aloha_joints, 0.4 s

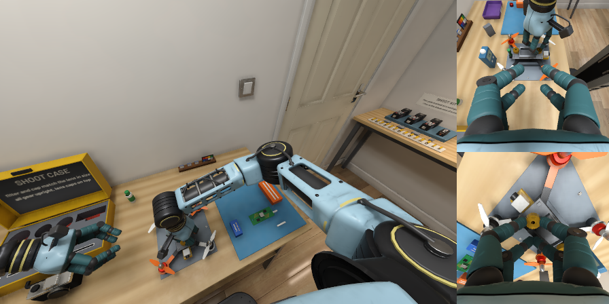R joints 76 14 -101 100 70 -80 43, 378 14 876, 6 -4 -100, 68 73 1, 16, tips 19 -15 129, 19 16 130, -19 5 130, -19 -4 130. L joints 56 81 -74 113 131 -56 8, 393 193 991, -1 -79 -62, -100 2 0, 26, tips 19 21 131, 19 -21 131, -19 -21 131, -19 21 131. Torso joints 752. Base. Camera 129 -34 1460, 67 -32 -67, -42 -91 0
[0.984, 1.411, -1.299, 1.976, 2.295, -0.980, 0.144, 0.23, 0.019, 0.021, 0.131, 0.019, -0.021, 0.131, -0.019, -0.021, 0.131, -0.019, 0.021, 0.131, 1.318, 0.237, -1.770, 1.739, 1.220, -1.404, 0.750, 0.14, 0.019, -0.015, 0.129, 0.019, 0.016, 0.130, -0.019, 0.005, 0.130, -0.019, -0.004, 0.130, 0.752, 0.000, 0.000, 0.000]

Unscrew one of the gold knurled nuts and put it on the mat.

[0.984, 1.411, -1.299, 1.975, 2.296, -0.981, 0.143, 0.23, 0.019, 0.021, 0.131, 0.019, -0.021, 0.131, -0.019, -0.021, 0.131, -0.019, 0.021, 0.131, 1.333, 0.231, -1.783, 1.734, 1.225, -1.378, 0.529, 0.01, 0.019, 0.024, 0.099, 0.019, -0.034, 0.076, -0.019, -0.042, 0.069, -0.019, 0.042, 0.070, 0.752, 0.000, 0.000, 0.000]
